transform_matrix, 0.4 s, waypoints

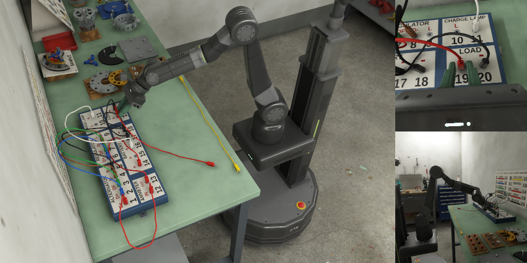R 662 -175 62, 72 -1 -70, -1 -100 0, 21. Base. Camera 826 958 1146, -27 -62 -74, -91 42 -1
matrix: 0.697 -0.010 0.717 0.662 -0.008 -1.000 -0.007 -0.175 0.717 -0.001 -0.697 0.062; gripper: 0.021
base: 0.000 0.000 0.000

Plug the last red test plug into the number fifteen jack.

matrix: 0.711 -0.011 0.704 0.646 -0.010 -1.000 -0.006 -0.173 0.704 -0.002 -0.711 0.082; gripper: 0.026
